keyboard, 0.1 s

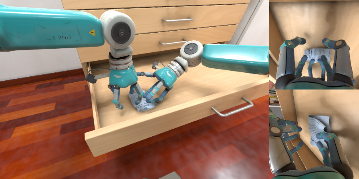R 40 298 320, -72 62 -31, 68 56 -48, 107, tips 0 -102 102, 16 0 123, 0 18 123, -101 0 104. L -27 277 287, 6 100 1, -90 5 43, 59, tips 0 36 123, 36 0 123, 0 -37 124, -36 0 123. Camera 607, 0 64 77, 100 0 0

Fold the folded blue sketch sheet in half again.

L> d2 f5 q1 x1
